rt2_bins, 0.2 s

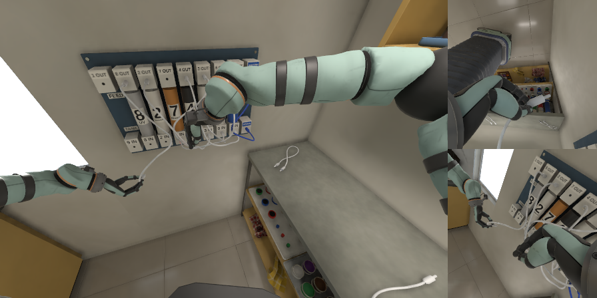R 417 122 1244, -16 18 -97, 75 66 0, 0, tips 9 41 99, 17 35 103, 5 37 55. L 450 371 1029, 76 -63 -16, 41 26 87, 3, tips 13 -30 104, 17 -47 106, 4 -43 105. Base. Head 4 38. Camera 93 9 1505, 77 5 -64, 7 -100 0

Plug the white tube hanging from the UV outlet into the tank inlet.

0 128 128 128 128 128 128 255 130 138 120 130 120 119 128 129 127 132 135 134 125 99 130 255 128 128 128 128 128 128 128 128 128 128 128 128 128 128
